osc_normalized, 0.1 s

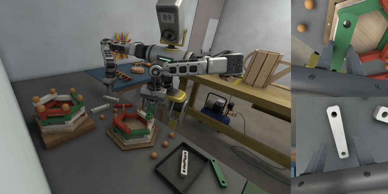R 285 -304 63, 0 0 -100, 97 26 0, 50. L 428 106 159, 0 0 -100, 28 -96 0, 24. Base. Camera 956 367 553, -76 -43 -48, -53 84 9

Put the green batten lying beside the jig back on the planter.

[-0.001, -0.001, -0.016, 0.000, 0.000, 0.000, 0.09, 0.003, 0.001, -0.022, 0.000, 0.000, 0.000, 0.98, 0.000, 0.000, 0.000]
